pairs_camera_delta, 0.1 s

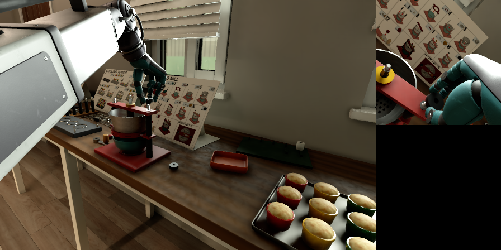R -123 -84 607, -4 95 31, 58 -23 78, 21, tips 15 28 122, 24 63 123, 6 65 123, -8 30 73, -16 31 63. Base. Camera 331, 4 -95 -30

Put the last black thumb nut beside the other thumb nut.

position x=+17 y=-14 z=-15 grip=-15 thumb thumb_x=+2 thumb_y=+15 thumb_z=-5 index index_x=-2 index_y=-8 index_z=-2 middle middle_x=+0 middle_y=-7 middle_z=-2 ring ring_x=+0 ring_y=-1 ring_z=-4 little little_x=+0 little_y=-1 little_z=-4
